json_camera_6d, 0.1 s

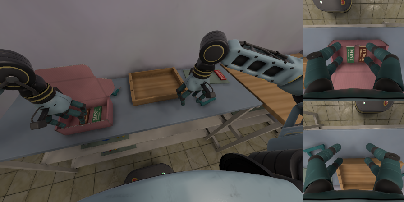R 168 -11 451, 0 61 79, -98 17 -13, 52, tips 18 -34 131, 19 34 131, -19 34 131, -19 -34 131. L -301 69 390, 0 61 79, -98 16 -12, 52, tips 19 34 131, 19 -34 131, -19 -34 131, -19 34 131. Base. Camera 512, 0 -61 -79
{"right": {"position": [0.168, -0.011, 0.451], "rotation": [0.210, 0.775, -0.596, -0.978, 0.166, -0.128], "gripper": 0.052, "thumb": [0.018, -0.034, 0.131], "index": [0.019, 0.034, 0.131], "middle": [-0.019, 0.034, 0.131], "ring": [-0.019, -0.034, 0.131]}, "left": {"position": [-0.301, 0.069, 0.390], "rotation": [0.204, 0.773, -0.600, -0.979, 0.162, -0.124], "gripper": 0.052, "thumb": [0.019, 0.034, 0.131], "index": [0.019, -0.034, 0.131], "middle": [-0.019, -0.034, 0.131], "ring": [-0.019, 0.034, 0.131]}, "base": [0.000, 0.000, 0.000]}

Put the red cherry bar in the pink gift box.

{"right": {"position": [0.169, -0.011, 0.452], "rotation": [0.210, 0.775, -0.597, -0.978, 0.166, -0.128], "gripper": 0.052, "thumb": [0.018, -0.034, 0.131], "index": [0.019, 0.034, 0.131], "middle": [-0.019, 0.034, 0.131], "ring": [-0.019, -0.034, 0.131]}, "left": {"position": [-0.300, 0.068, 0.391], "rotation": [0.204, 0.773, -0.601, -0.979, 0.161, -0.125], "gripper": 0.052, "thumb": [0.019, 0.034, 0.131], "index": [0.019, -0.035, 0.131], "middle": [-0.019, -0.034, 0.131], "ring": [-0.019, 0.035, 0.131]}, "base": [0.006, -0.061, 0.000]}
